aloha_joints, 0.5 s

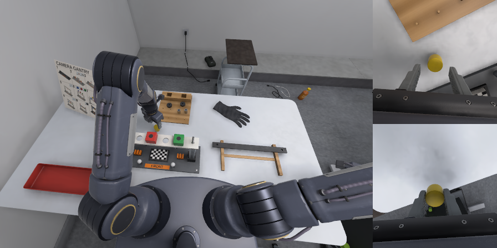R joints 75 30 -1 90 -6 39 -139, 169 -650 95, 0 -1 -100, 93 -38 1, 32. L joints -26 56 -34 97 14 34 -44, 488 174 75, 0 1 -100, -61 -79 -1, 54. Torso joints 539. Base. Head 0 58. Camera 41 -2 788, 53 0 -85, 0 -100 0
[-0.447, 0.985, -0.597, 1.699, 0.242, 0.590, -0.776, 0.49, 1.314, 0.527, -0.017, 1.578, -0.113, 0.689, -2.435, 0.29, 0.539, 0.000, 0.000, 0.000, 0.002, 1.011]

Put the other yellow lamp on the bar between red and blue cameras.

[-0.379, 1.064, -0.546, 1.679, 0.258, 0.513, -0.795, 0.49, 1.314, 0.527, -0.017, 1.578, -0.113, 0.689, -2.435, 0.18, 0.539, 0.000, 0.000, 0.001, 0.002, 1.009]
